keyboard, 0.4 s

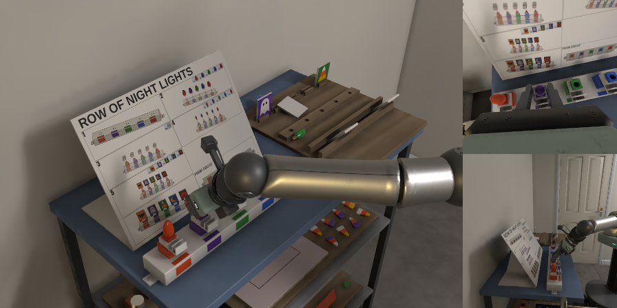R -65 739 801, -40 76 51, 78 -1 63, 30. Base. Camera 1703, 0 61 80, 100 0 0

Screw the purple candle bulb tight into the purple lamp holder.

> a1 q15
